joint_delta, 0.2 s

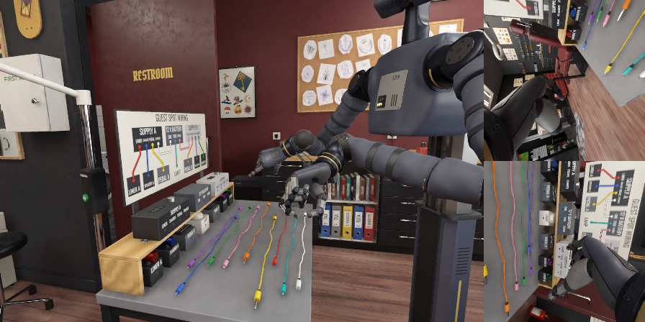R joints 19 36 -49 122 -18 -94 16, 473 -248 214, 22 -70 -68, 96 29 1, 72, tips 15 -12 123, 15 105 124, 6 44 74, -10 40 66, -21 39 59. L joints 23 38 -54 122 -16 -96 19, 473 247 215, 22 70 -68, -96 29 -1, 8, tips 18 -30 106, 18 -63 107, 6 -43 74, -10 -40 66, -21 -39 59. Torso joints 853. Base. Camera 655 784 435, -9 -98 -16, -99 10 -3

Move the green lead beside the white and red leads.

R502499500498502499497499t500500500i500500500m500500500r500500501l500500500 L501499501498501501500501t500500500i500500500m500499500r500500500l499500500 B543500508
